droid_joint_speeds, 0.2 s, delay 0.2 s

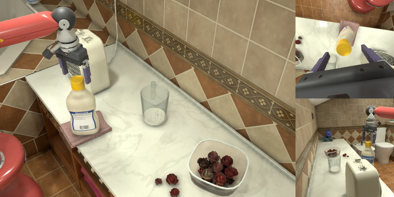R joints 40 10 17 72 -3 97 136, 460 -195 297, 3 -2 -100, -35 94 -3, 100. Torso joints 190. Camera 99 -1112 1004, 45 61 -65, 80 -60 0

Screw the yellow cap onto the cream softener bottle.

[0.07, -0.44, -0.08, 0.42, 0.15, -0.42, -0.13, 0.09, 0.000]
